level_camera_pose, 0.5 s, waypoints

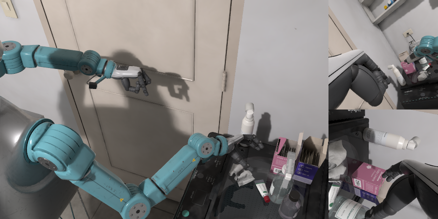R 263 962 697, 78 52 -36, 43 -1 90, 86, tips 15 -4 124, 21 97 126, 4 97 125. L -108 811 884, 52 83 -22, -85 52 -4, 0, tips 21 -44 80, 17 -47 124, 6 -43 75. Camera 1090, -4 71 70, 100 5 0
R566740424578552464543499590086t500500500i500500500m500500500 L473703471552583478415552496000t500500500i500500500m500500500

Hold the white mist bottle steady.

R548737466589546496505500600086 Li500499501
